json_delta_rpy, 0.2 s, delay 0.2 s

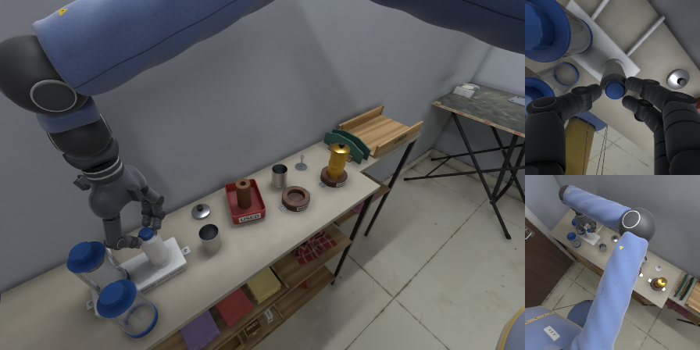R 752 193 164, -1 0 -100, 53 -85 0, 31, tips 0 -27 176, 15 27 178, -15 26 178. Base. Camera 332 200 620, 55 -50 -68, -68 -73 -1

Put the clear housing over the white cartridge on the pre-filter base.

{"arm": {"position": {"x": 0.2, "y": -0.2, "z": 2.0}, "grip": 0.28, "middle": {"middle_x": 0.0, "middle_y": -1.0, "middle_z": 0.2}}}
